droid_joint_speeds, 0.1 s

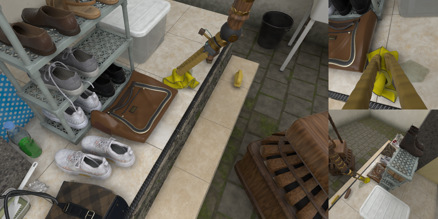R joints -28 48 125 -48 -35 -161, 677 508 87, 22 60 -77, 87 -47 -12, 7. Camera -151 866 930, 57 -18 -80, -29 -96 1

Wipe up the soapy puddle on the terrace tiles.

[0.00, 0.10, -0.01, 0.09, -0.07, -0.11, 0.96]
